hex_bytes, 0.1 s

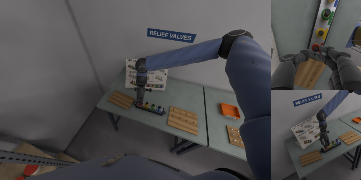R 41 725 491, 0 100 1, -14 1 -99, 17, tips 0 -21 177, 15 20 178, -15 18 178. Base. Camera 820, 0 77 64, 100 0 0

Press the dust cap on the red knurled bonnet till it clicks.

8018007F4800800800E1E800800800800800800800800800800800800
